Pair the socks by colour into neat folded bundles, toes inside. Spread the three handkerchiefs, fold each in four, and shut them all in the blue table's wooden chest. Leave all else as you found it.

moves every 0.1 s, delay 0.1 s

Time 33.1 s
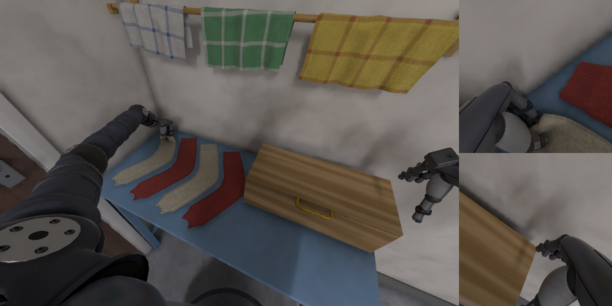C544 R609585309500600500542500591096t515488623i521606624m504606625r487607622l472604602e639561221 L425639426500600500460500409009t514473625i521451625m504446625r488446622l472437610e412578327 E525545

Lt501490499m500505500r500506500l500506500
Lt501497499m500505500r500505500l500506500
Lt501496499i500499500m500501500l500508500
Lt502481494i499507497m500503498l500508499
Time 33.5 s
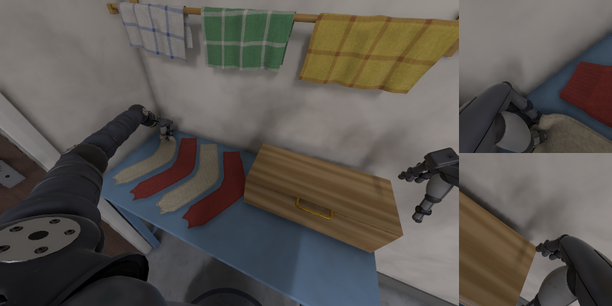C544 R609585309500600500542500591096t515488623i521606624m504606625r487607622l472604602e639561221 L425639426500600500460500409002t515469625i521452625m504451625r488453622l472445610e412578327 E525545

Lt504468488i498514494m500506496
Lt505462482i498519491m501508495
Li497520490m501508495
Lt505464482i496521490m501509496
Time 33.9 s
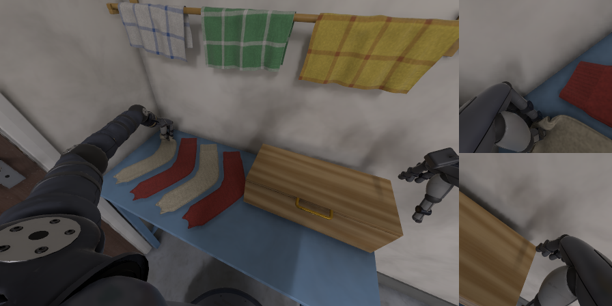C544 R609585309500600500542500591096t515488623i521606624m504606625r487607622l472604602e639561221 L425639425500600500460500409000t515464624i521451625m505451624r488453622l472451609e412578327 E525545

Lm500510495
Lt505464482i497522489
L500505500t505463482
L500505500499500500500
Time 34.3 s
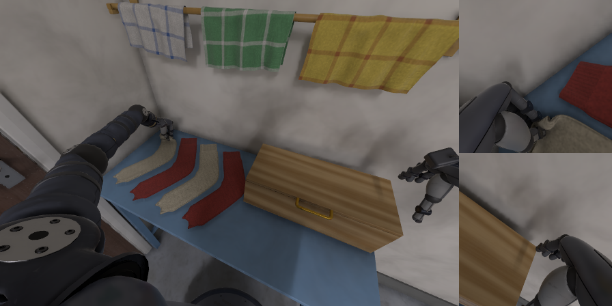C544 R609585309500600500542500591096t515488623i521606624m504606625r487607622l472604602e639561221 L425639425500600501460501409000t514464624i521450625m502453624r488453622l472451609e412578327 E525545

hold
hold
hold
Lm503509496
hold
